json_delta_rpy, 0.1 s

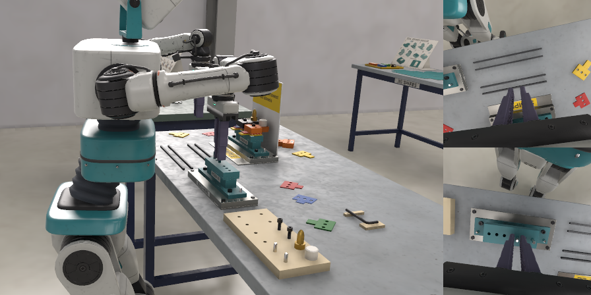R 328 42 104, 0 0 -100, -22 97 0, 14. L 301 380 152, 0 0 -100, -17 98 0, 17. Base. Camera 88 -1388 546, 16 95 -28, 99 -15 5

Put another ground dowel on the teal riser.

{"right": {"grip": 0.17}}
